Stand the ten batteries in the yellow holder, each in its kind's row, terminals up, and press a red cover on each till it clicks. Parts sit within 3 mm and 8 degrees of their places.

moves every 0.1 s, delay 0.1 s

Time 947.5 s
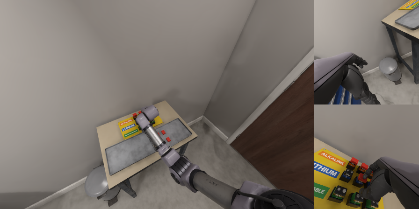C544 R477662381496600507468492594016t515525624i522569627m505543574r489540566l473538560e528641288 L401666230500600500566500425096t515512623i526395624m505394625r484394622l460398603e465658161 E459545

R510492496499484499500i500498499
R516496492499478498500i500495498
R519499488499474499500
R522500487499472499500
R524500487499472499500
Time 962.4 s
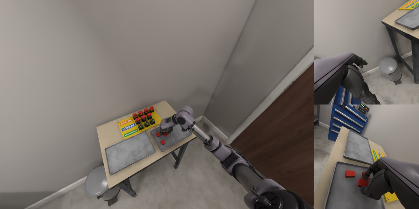C544 R513668353499600500400499508006t514531624i522561625m505544566r488541559l473538554e589639294 L401666230500600500566500425096t515512623i526395624m505394625r484394622l460398603e465658161 E459545

R481490523501528500500
R481490525501529500500m500501498r500501498l500501498
R481491524501528500500
R481492525501529500500
R481493524500529499500m500500499l500501499
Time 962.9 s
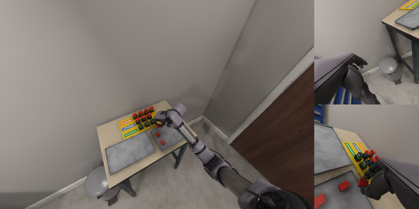C544 R503663367498600500418498557007t514531624i522561625m505545563r488542556l473539552e570646293 L401666230500600500566500425096t515512623i526395624m505394625r484394622l460398603e465658161 E459545

R481494522500529499500
R482494521501529499500
R485497519501527499500
R487499516501525499500
R491503511501519499500
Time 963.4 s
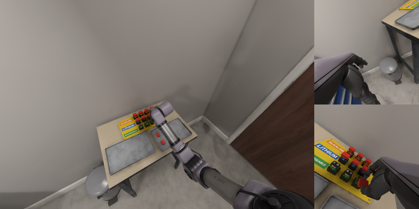C544 R494660378499600501458499591007t514531624i522561625m505545563r488542556l472540551e545645292 L401666230500600500566500425096t515512623i526395624m505394625r484394622l460398603e465658161 E459545

R494505506500512500500
R498504502500506500500
hold
hold
hold
hold
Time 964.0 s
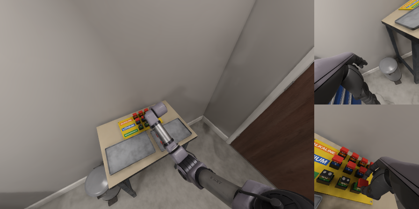C544 R492661380499600501473499596007t514531624i522561625m505545563r488542556l472540551e537643291 L401666230500600500566500425096t515512623i526395624m505394625r484394622l460398603e465658161 E459545

R500503500500500499500
R500505500t504511497r500501500
R500506500
R500506500
R500506500
R500504500
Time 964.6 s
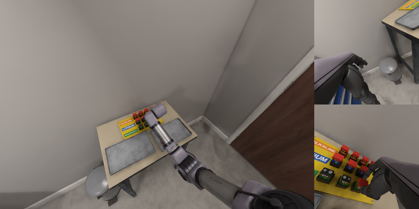C544 R492664380500600501473499596007t516531624i522561625m505545563r488543556l472540551e537644291 L401666230500600500566500425096t515512623i526395624m505394625r484394622l460398603e465658161 E459545

R500503499
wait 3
Rt501505499i500494499
Rt500499500i500499500
Ri500501500
Rt500499500
Ri500501500
Rt500499500i500501500
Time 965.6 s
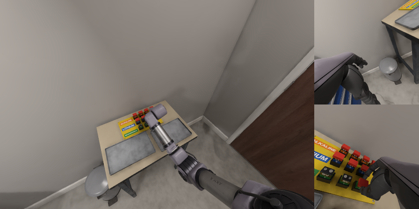C544 R492665380500600501473499596010t515529624i522564625m505545563r488543556l472540551e537644290 L401666230500600500566500425096t515512623i526395624m505394625r484394622l460398603e465658161 E459545

Rt500496500i500504500
hold
Rm500499503r500499502l500499502
Rt500498500m500499507r500499505l500499504
R500497500m500498507r500499505l500498506
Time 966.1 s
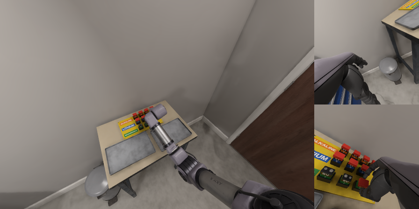C544 R492665380500600501473499596015t515526624i522567625m505544564r488543557l472539552e537644290 L401666230500600500566500425096t515512623i526395624m505394625r484394622l460398603e465658161 E459545

R500493500m500500506r500499505l500498505
R501490500501500500500i500501500m500500505r500499505l500499504
R501491500502499500500r500499504l500500503
R502494497502497501500r500499503
R504497492502497501500m500500501
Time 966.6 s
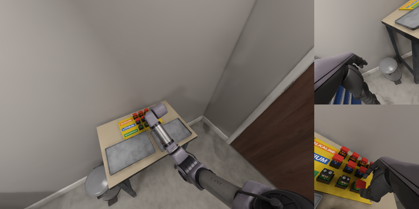C544 R492661380500600503472497596016t515525624i522568625m505543573r489541565l473537559e537644290 L401666230500600500566500425096t515512623i526395624m505394625r484394622l460398603e465658161 E459545

R506499489502497501500
R506501487502498501500
R505504491501499501500
R502507496
R501510499
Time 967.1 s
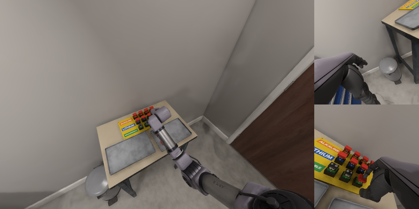C544 R495662375498600506469493595016t515525624i522568625m505543574r489540566l473538559e542648286 L401666230500600500566500425096t515512623i526395624m505394625r484394622l460398603e465658161 E459545

R501513498
R503519495
R504526493
R504528492i500503502
Ri500505503
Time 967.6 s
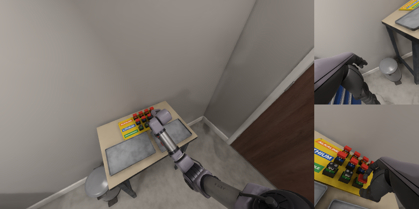C544 R495664376495599510469489594014t515525624i522565623m505543574r489540566l473538559e544650283 L401666230500600500566500425096t515512623i526395624m505394625r484394622l460398603e465659160 E459545

R505527490
Ri501507504
Ri501508504
R503519492i501509504
R502504495
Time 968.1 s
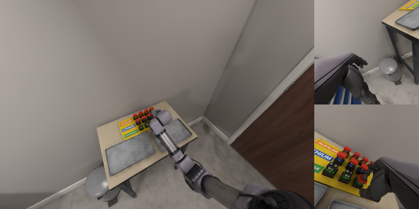C544 R495663375494599511469488594014t515525624i522565624m505543574r489540566l473538559e545650282 L401666230500600500566500425096t515512623i526395624m505394625r484394622l460398603e465659160 E459545

R501496497495497496500i501509503
R500493498497491497500
R501493496499483498500i500502501
R503496492499476498500i500496499
R505501488499472498500i500494498
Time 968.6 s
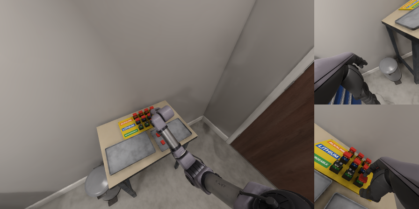C544 R496660373497600506451494587019t515525624i523574628m505543574r489540566l473538559e546648287 L401666230500600500566500425096t515512623i526395624m505394625r484394622l460398603e465658161 E459545

R505502486499471499500
R504503485499471499500i500498499
R505505484499470499500
R505506484498470500500
R505507484498470499500
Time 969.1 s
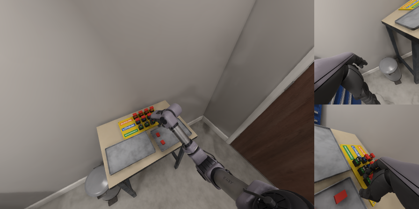C544 R498662365498600503413497549016t515524624i522568626m505543574r489540566l473538559e561647291 L401666230500600500566500425096t515512623i526395624m505394625r484394622l460398603e465658161 E459545

R505507484499470499500
R504507485499470500500
R505508486499470499500
R504508488499471499500
R503509491499476499500
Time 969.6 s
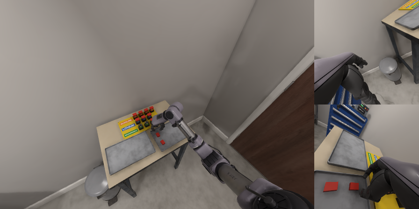C544 R501666357499600501400499495016t515524624i522568626m505543574r489540566l473538559e568643297 L401666230500600500566500425096t515512623i526395624m505394625r484394622l460398603e465658161 E459545

R501509494499483500500
R500508496499490500500
hold
hold
hold
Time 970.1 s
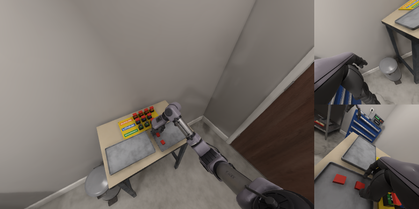C544 R501670355499600500404499473016t515524624i522568626m505543574r489540566l473538559e565642299 L401666230500600500566500425096t515512623i526395624m505394625r484394622l460398603e465658161 E459545

R500505501
R500510501500501500500
R500513501
R500513500
R500509500
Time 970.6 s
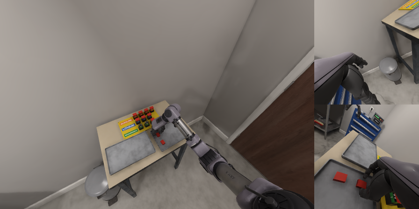C544 R501674355499600500404499473016t515524624i522568626m505543574r489540566l473538559e565643298 L401666230500600500566500425096t515512623i526395624m505394625r484394622l460398603e465658161 E459545

R500505500t500501500i500497500
Rt500505500i500494500
R500501500
Rt500505500i500494500
Rt500504500i500494500
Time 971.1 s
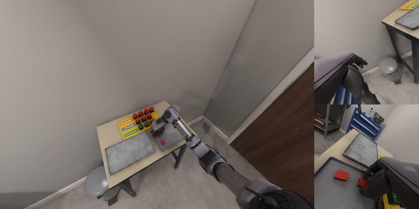C544 R501676355499600500404499474009t515529624i522563626m505543574r489540566l473538559e565643297 L401666230500600500566500425096t515512623i526395624m505394625r484394622l460398603e465658161 E459545

Rt500502500i500496500
Rt501504499i500495498
Rt501508497i499491496m500500497r500500498l500500498
R500500500500501500500t501512496i499489495r500500497
R499495501500504500500m500500497l500500497
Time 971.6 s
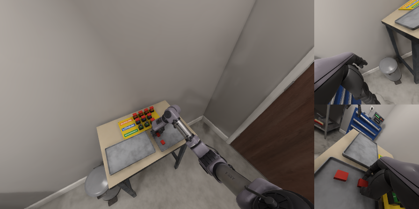C544 R501676355499600500404499474007t515529624i522560625m505543572r489540565l473538558e565643297 L401666230500600500566500425096t515512623i526395624m505394625r484394622l460398603e465658161 E459545

R498489502500508500500t502512497m500500497r500500497
R495486505500515500500m500500497r500500497l500500498
R492486508500522500500i499489497m500500497l500500498
R489487510500526500500m500500497r500500497l500500498
R487487512500527500500
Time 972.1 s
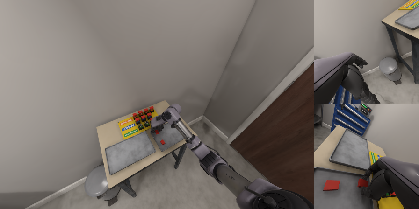C544 R498670358500600500400500501007t514530624i522560625m505543568r489540560l473538555e565644296 L401666230500600500566500425096t515512623i526395624m505394625r484394622l460398603e465658161 E459545

R487488513500527500500t503511497m500500497r500501497l500501498
R486489513501527500500
R485491514501528500500
R486492513501527500500m500501498r500501499l500501498
R486492514501527500500
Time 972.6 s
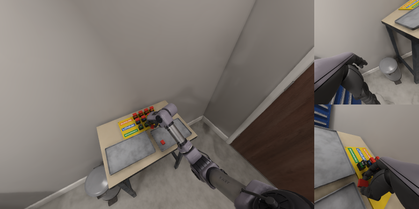C544 R491664365499600500414499551007t514530624i522560626m505543564r488541557l473539553e554646292 L401666230500600500566500425096t515512623i526395624m505394625r484394622l460398603e465658161 E459545

R486492514500528500500
R486493513500528499500
R487495512501527499500
R489497511501526499500
R491499509501524499500
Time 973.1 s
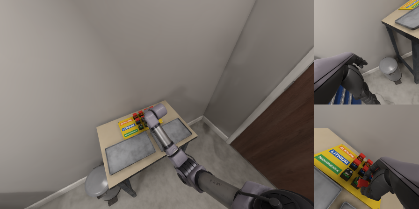C544 R484660372499600501450499587007t514530624i522560626m505544563r488542556l472539551e536645288 L401666230500600500566500425096t515512623i526395624m505394625r484394622l460398603e465658161 E459545

R493502506501518500500
R496505503500511500500
R499504501500505500500
hold
hold
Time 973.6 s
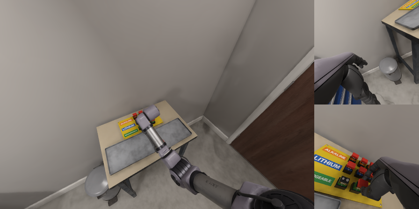C544 R482661375499600501472499596007t514530624i522560626m505544563r488542556l472539551e528643286 L401666230500600500566500425096t515512623i526395624m505394625r484394622l460398603e465658161 E459545

R500501500500500499500
Rt504511498i499488496m500501500r500501499l500501500
R499502500500501500500
R498505501
R499507501500501500500
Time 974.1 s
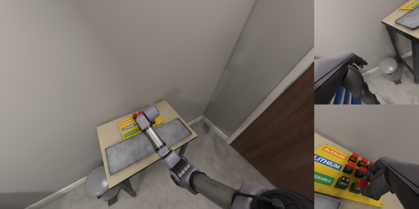C544 R481662375500600501473499596008t515530625i522560626m505545563r488543556l472540551e528642286 L401666230500600500566500425096t515512623i526395624m505394625r484394622l460398603e465658161 E459545

R499506500
R500505500
R500505500
R500505500
R500504499
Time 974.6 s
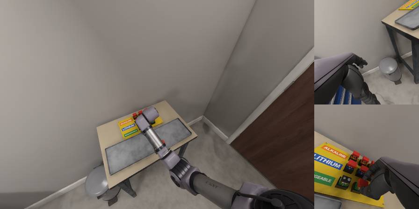C544 R481665375500600501474499597008t515529625i522560626m505545563r488543556l472540551e528643285 L401666230500600500566500425096t515512623i526395624m505394625r484394622l460398603e465658161 E459545

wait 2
Rt501506498i500495498
Rt500501500i500499500
Rt500499500i500501500
hold
Rt500499500i500501500
Ri500501500
Rt501495500i501505500m500500501
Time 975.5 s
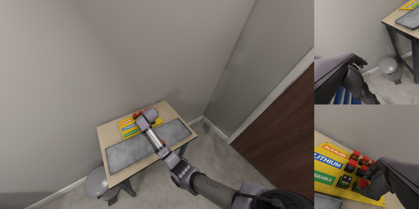C544 R481665375500600501474499597011t515527625i522562626m505545563r488543556l472540551e528643285 L401666230500600500566500425096t515512623i526395624m505394625r484394622l460398603e465658161 E459545

Ri501507500m500499505r500498505l500499504
Rt500497500m500500506r500499505l501498505
Rt499500500i500503500m500500506r500499505l501498506
Rt499501500m500500505r500499505l500499504
Rm500499505r500499505l500499503
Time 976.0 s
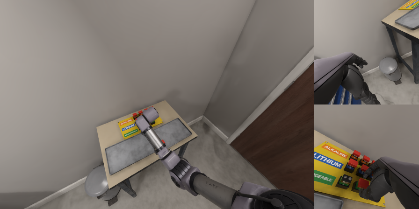C544 R481665375500600501474499597018t515523625i522568626m505545569r488542560l473538556e528643285 L401666230500600500566500425096t515512623i526395624m505394625r484394622l460398603e465658161 E459545

R500497500r500499504
R500493500m500499502
R500491500t500501500
R501491499501499501500
R503494496502497501500
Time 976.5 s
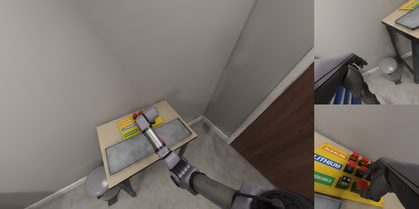C544 R481663375500600501474499597017t515524625i522569626m505543574r489540566l473537559e528643286 L401666230500600500566500425096t515512623i526395624m505394625r484394622l460398603e465658161 E459545

R506497491502497501500
R506499488502497501500
R506501488502498500500
R505504490501499500500
R502507495
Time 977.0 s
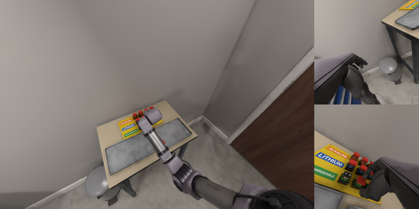C544 R484661370498600506469494595016t515525625i522569626m505543574r489540566l473537559e531646281 L401666230500600500566500425096t515512623i526395624m505394625r484394622l460398603e465658161 E459545

R501510498
R501514498
R502520495
R503526492
R504529491
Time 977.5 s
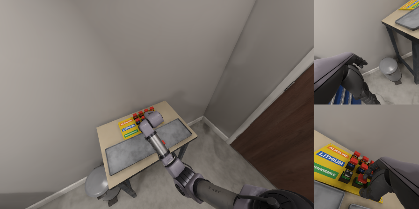C544 R484663369496600508469491595014t515525625i522565624m505543574r489540566l473537559e533649278 L401666230500600500566500425096t515512623i526395624m505394625r484394622l460398603e465658160 E459545

Ri500505502
R504528490i500506503
Ri500507504
Ri500508504
R503519492i501509504
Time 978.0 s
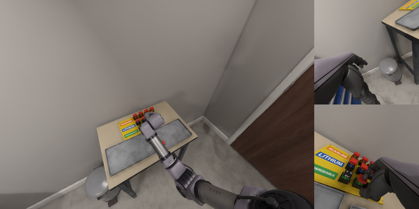C544 R484664370494599511470488595014t515525625i522564623m505543574r489540566l473537559e534650277 L401666230500600500566500425096t515512623i526395624m505394625r484394622l460398603e465659160 E459545

R501505495i501510504
R501497497496497496500i501510503
R502494497497492497500
R504494495498486498500i500504501
R509496491499480499500i499496499
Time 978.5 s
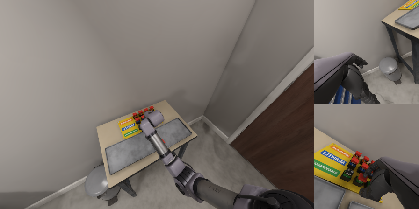C544 R485661368497600506464493593019t515525625i523574627m505543574r489540566l473537559e533648280 L401666230500600500566500425096t515512623i526395624m505394625r484394622l460398603e465658161 E459545

R513499486499475499500i499494498
R515501484499472499500
R516503482499471499500i500498499
R517504481499471499500
R518504480499471499500
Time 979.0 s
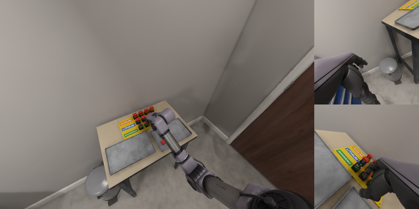C544 R491661361498600504426496567016t515525625i522569626m505543574r489540566l473537559e550651283 L401666230500600500566500425096t515512623i526395624m505394625r484394622l460398603e464658161 E459545

R518505480499472500500
R518506480499472500500
R518506481499471499500
R517506481498471499500
R517506482498471499500
